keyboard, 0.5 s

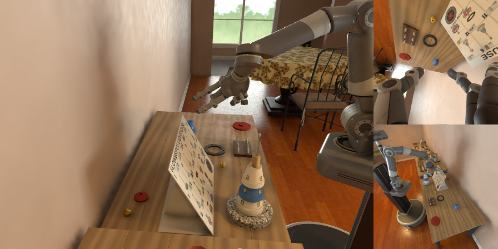R 162 419 1082, -17 81 56, -96 0 -29, 57, tips 0 -41 176, 30 122 159, 0 39 178, -30 124 157. Base. Camera 759, 0 43 90, 100 -1 0

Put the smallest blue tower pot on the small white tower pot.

> a38 f18 w113 e7
